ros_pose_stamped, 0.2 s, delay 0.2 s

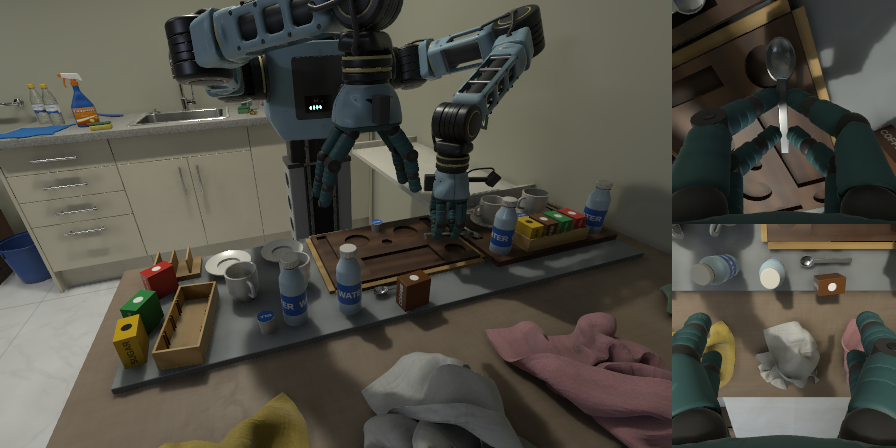R 571 -92 252, 0 0 -100, 0 100 0, 112, tips 19 -66 131, 19 66 131, -19 66 131, -19 -66 131. L 457 129 78, 2 0 -100, 92 -39 2, 3, tips 19 8 131, 19 -11 131, -19 -9 131, -19 10 131. Base. Camera 984 -259 420, -86 25 -45, 30 95 -4
right_pose: {position: {x: 0.5711, y: -0.0920, z: 0.2520}, orientation: {x: 0.000, y: -1.000, z: 0.001, w: 0.001}}
right_gripper: {position: 0.1117}
right_thumb: {thumb_x: 0.0186, thumb_y: -0.0659, thumb_z: 0.1311}
right_index: {index_x: 0.0186, index_y: 0.0657, index_z: 0.1312}
right_middle: {middle_x: -0.0186, middle_y: 0.0657, middle_z: 0.1312}
right_ring: {ring_x: -0.0186, ring_y: -0.0657, ring_z: 0.1312}
left_pose: {position: {x: 0.4574, y: 0.1293, z: 0.0780}, orientation: {x: 0.834, y: 0.552, z: 0.008, w: 0.004}}
left_gripper: {position: 0.0032}
left_thumb: {thumb_x: 0.0186, thumb_y: 0.0082, thumb_z: 0.1309}
left_index: {index_x: 0.0186, index_y: -0.0112, index_z: 0.1311}
left_middle: {middle_x: -0.0186, middle_y: -0.0095, middle_z: 0.1310}
left_ring: {ring_x: -0.0186, ring_y: 0.0101, ring_z: 0.1309}
base: {forward: 0.0000, left: 0.0000, turn_left: 0.000}

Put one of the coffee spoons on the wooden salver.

left_pose: {position: {x: 0.3956, y: 0.1532, z: 0.0775}, orientation: {x: 0.974, y: 0.228, z: 0.010, w: 0.001}}
left_gripper: {position: 0.0006}
left_thumb: {thumb_x: 0.0186, thumb_y: 0.0019, thumb_z: 0.1286}
left_index: {index_x: 0.0186, index_y: -0.0014, index_z: 0.1272}
left_middle: {middle_x: -0.0186, middle_y: -0.0005, middle_z: 0.1272}
left_ring: {ring_x: -0.0186, ring_y: 0.0016, ring_z: 0.1274}
